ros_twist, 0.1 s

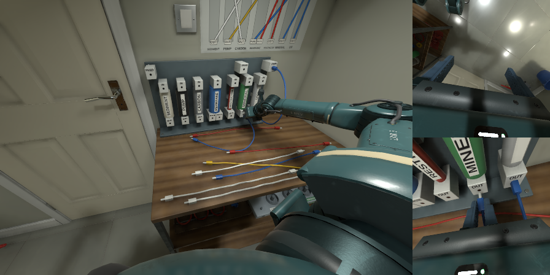R 532 -608 84, 70 -25 -67, -35 -94 -1, 14. L 301 378 210, 0 0 -100, 1 100 0, 110. Base. Head -34 38. Camera 101 -48 458, 65 -44 -61, -56 -83 0

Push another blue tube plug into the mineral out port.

right_twist: {linear: {x: 0.000, y: 0.000, z: 0.000}, angular: {x: 0.00, y: 0.00, z: 0.00}}
right_gripper: {position: 0.000}
left_twist: {linear: {x: 0.000, y: 0.000, z: 0.000}, angular: {x: 0.00, y: 0.00, z: 0.00}}
left_gripper: {position: 0.110}
cmd_vel: {linear: {x: 0.000, y: 0.000}, angular: {z: 0.00}}
head: {pan: 0.00, tilt: 0.00}
